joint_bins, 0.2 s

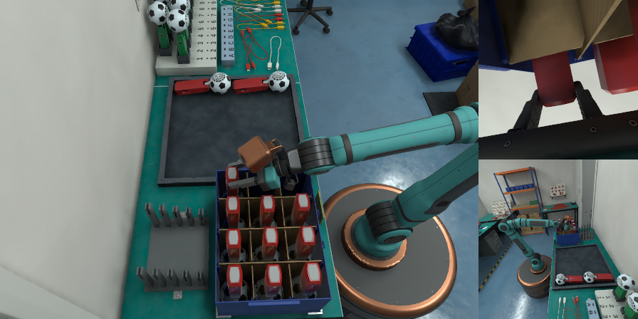R joints -8 -22 124 -22 10 23, 633 68 214, 93 7 -37, -7 100 0, 48. Base. Camera 596 547 1014, 2 -55 -83, -100 -4 0

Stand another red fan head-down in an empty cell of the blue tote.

128 128 128 129 128 127 145 128 128 128
